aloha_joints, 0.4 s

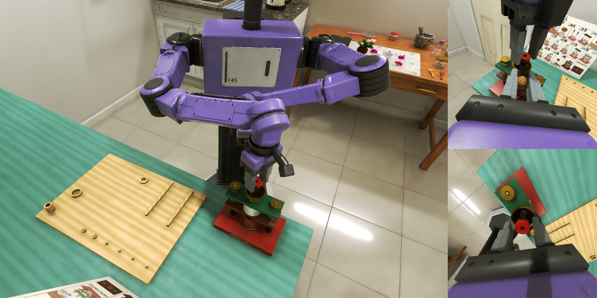R joints 86 10 106 73 -52 -129 -111, 546 -1 1022, 0 0 -100, 62 -78 0, 42. L joints 104 14 65 126 -113 -121 -18, 476 -1 1015, 94 1 -34, 1 -100 0, 22. Torso joints 759. Base. Camera 978 -98 1553, -72 1 -69, 0 100 2
[1.818, 0.250, 1.127, 2.203, -1.977, -2.110, -0.305, 0.24, 1.496, 0.182, 1.844, 1.267, -0.909, -2.258, -1.945, 0.45, 0.759, 0.000, 0.000, 0.000]

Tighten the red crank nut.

[1.818, 0.250, 1.128, 2.203, -1.977, -2.111, -0.306, 0.24, 1.398, 0.149, 1.985, 1.269, -0.947, -2.409, -2.571, 0.45, 0.758, 0.000, 0.000, 0.000]
